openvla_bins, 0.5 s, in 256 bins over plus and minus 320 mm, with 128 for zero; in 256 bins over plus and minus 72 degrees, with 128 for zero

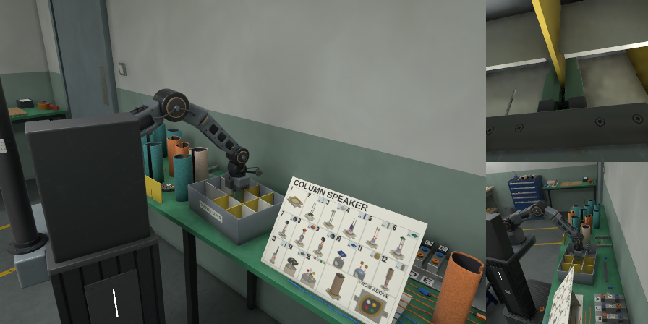R -26 146 1358, -2 93 35, 62 29 -73, 2. Base. Camera 707, 2 -93 -36

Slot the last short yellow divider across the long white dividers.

128 129 128 128 128 128 55 128 128 128
